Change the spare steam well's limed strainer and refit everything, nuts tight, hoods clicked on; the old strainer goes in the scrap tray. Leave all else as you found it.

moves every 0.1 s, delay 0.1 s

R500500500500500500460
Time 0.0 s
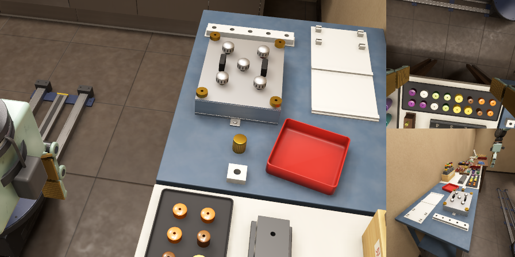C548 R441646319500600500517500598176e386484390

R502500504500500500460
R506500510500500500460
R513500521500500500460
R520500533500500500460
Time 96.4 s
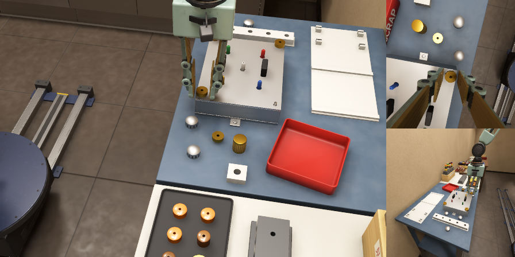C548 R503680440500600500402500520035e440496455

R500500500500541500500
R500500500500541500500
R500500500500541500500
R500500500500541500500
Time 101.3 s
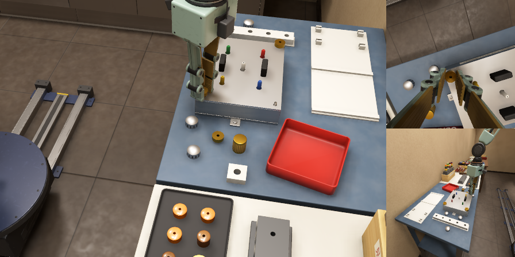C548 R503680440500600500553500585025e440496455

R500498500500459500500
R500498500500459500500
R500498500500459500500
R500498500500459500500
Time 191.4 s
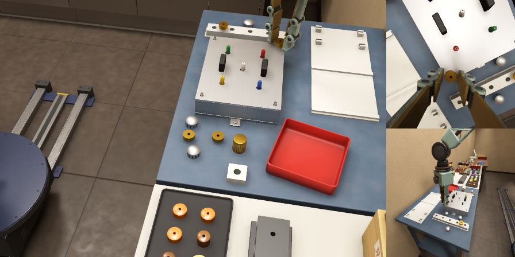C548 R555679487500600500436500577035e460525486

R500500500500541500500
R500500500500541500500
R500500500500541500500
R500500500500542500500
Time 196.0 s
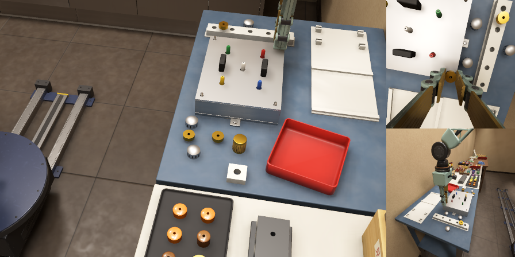C548 R555679487500600500505500600025e460525487

R500499500500458500500
R500499500500458500500
R500499500500458500500
R500498500500458500500
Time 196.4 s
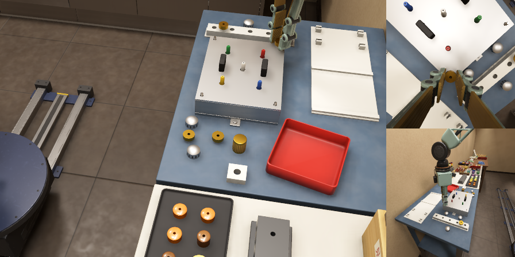C548 R555679487500600500446500584025e460525487

R500498500500458500500
R500498500500458500500
R500498501500458500500
R500498501500458500500
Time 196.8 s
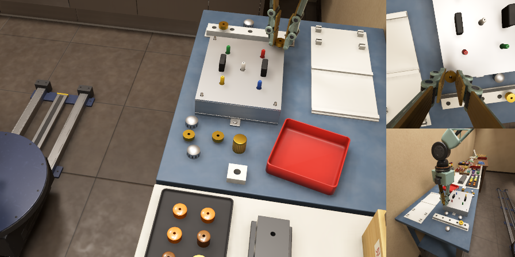C548 R555679487500600500407500538025e460525487

R500498501500458500500
R500498500500458500500
R500498500500458500500
R500498500500459500500
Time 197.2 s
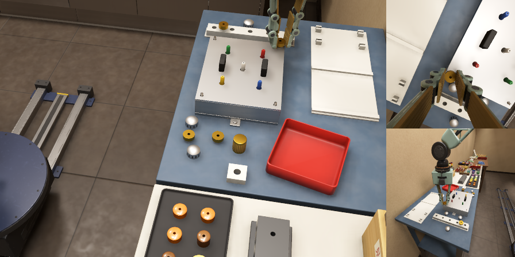C548 R555679487500600500403500477025e460525487

R500498500500458500500
R500500500500458500500
R500500500500466500500
R500500500500482500500
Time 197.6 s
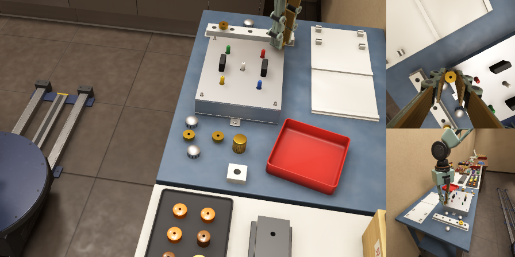C548 R555679487500600500433500426025e459524487

hold
hold
R499500500500500500500
hold
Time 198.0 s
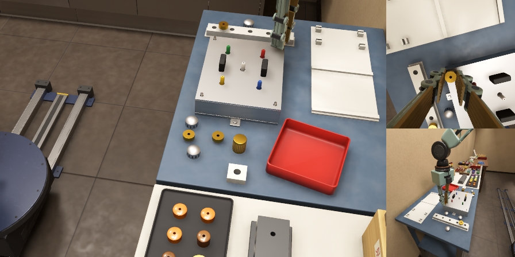C548 R555679487500600500446500416025e459524487

R500498500
R500494500
R500490501500499501500
R500485502500497500500
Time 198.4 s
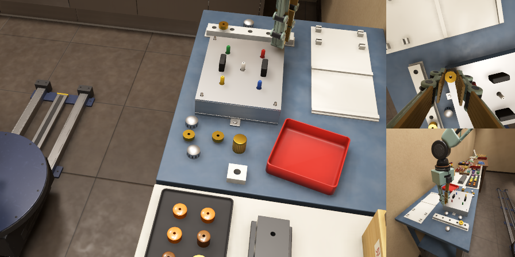C548 R555677487500600500446500416025e459524487

R502484509500494500500
R503488521500491500500
R505497535500489501500
R506506544499487501500
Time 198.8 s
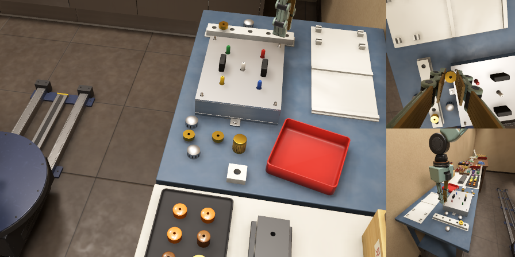C548 R556672493500600500455500411025e458521489

R506514544500486500500
R505523536500486499500
R503529525501488499500
R502529513501490499500
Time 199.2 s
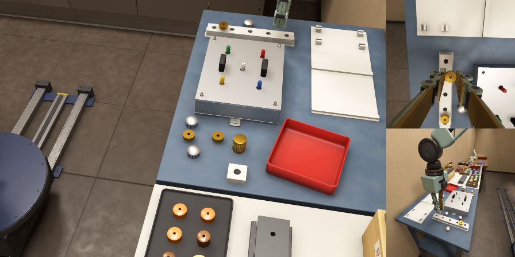C548 R558679510499600499473498404025e460528500

R500524504502493499500
R500516500501496499500
R500509499501498499513
hold
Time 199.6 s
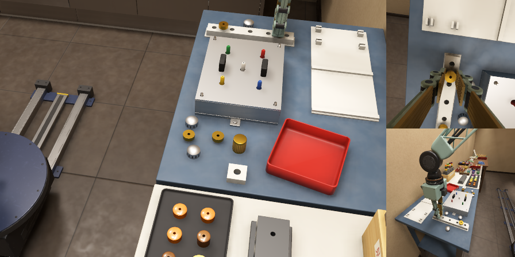C548 R558688511500600500482500402025e463534502

hold
hold
hold
hold
hold
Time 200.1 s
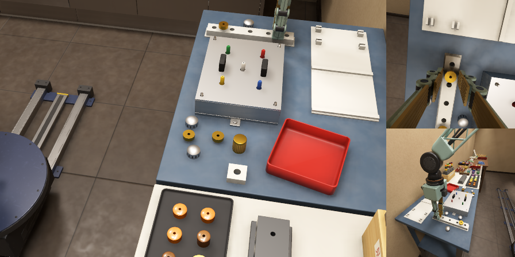C548 R558688511500600500483500402038e463535502

hold
R500496500
R500490500500500500540
R499480499500501500540
R497472496500503500540
R492467486500515500540
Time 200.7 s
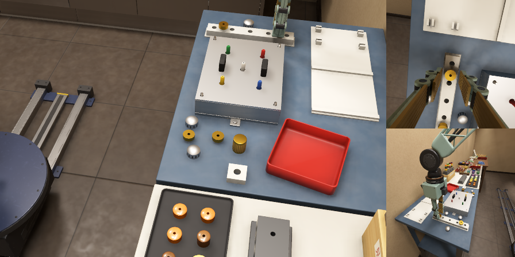C548 R558684511500600500482500402049e462532501

R485468475500528501540
R479473465500536501540
R475479458500538501540
R472486455500539501530
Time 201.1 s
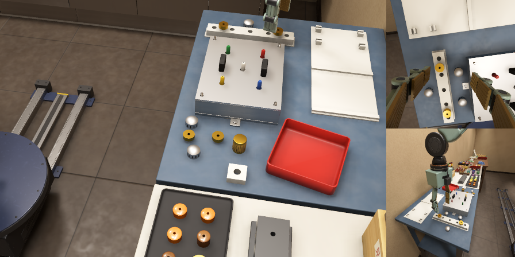C548 R552671502501600500450500414106e456518496

R472491452500540501500
R471495453500539502500
R472498453500539502500
R471502453500539502500
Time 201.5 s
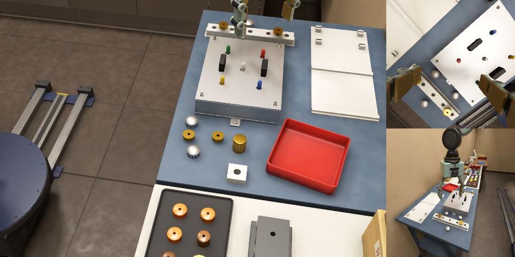C548 R539667481501600501408502461136e448504481

R473505456499537502500
R480514467499531502500
R489522480499523502500
R495527491499513501500
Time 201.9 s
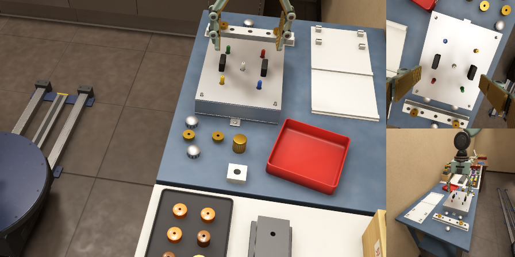C548 R530669466501600501400501506136e446501473

R498528497
R499522500
R500514501499499500460
R500506500499499500460
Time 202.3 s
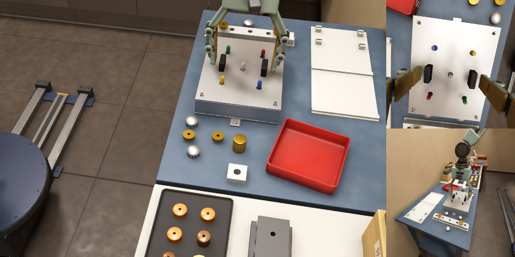C548 R529681464500600500402500518136e450508471

R500502500500500500460
R500500500500500500460
R500499500500500500460
R500499500500500500490
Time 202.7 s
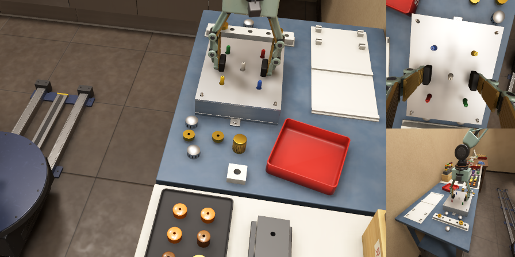C548 R529682463500600500402500518118e451509471

R500499500500500500490
R500499500500500500490
hold
hold
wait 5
